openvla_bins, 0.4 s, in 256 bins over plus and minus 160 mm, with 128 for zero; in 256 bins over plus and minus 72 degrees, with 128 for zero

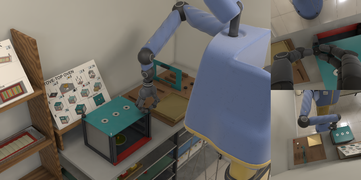R 75 122 2071, 2 84 54, -88 26 -39, 15, tips 0 -19 158, 15 19 161, -15 18 161. Base. Camera 1440, -2 -84 -54

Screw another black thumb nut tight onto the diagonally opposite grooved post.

128 129 126 129 182 162 0 128 128 128 128 128 128 128 128 128 128 128 128
